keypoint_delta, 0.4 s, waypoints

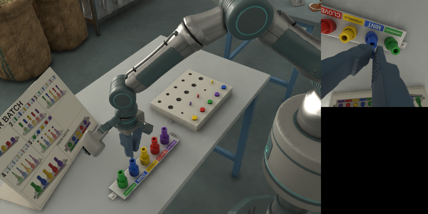R -128 794 633, -2 100 -5, -61 -5 -79, 6. Base. Camera 929, -2 68 73, 100 4 0

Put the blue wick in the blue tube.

R499520498498500499504501506 B500500500
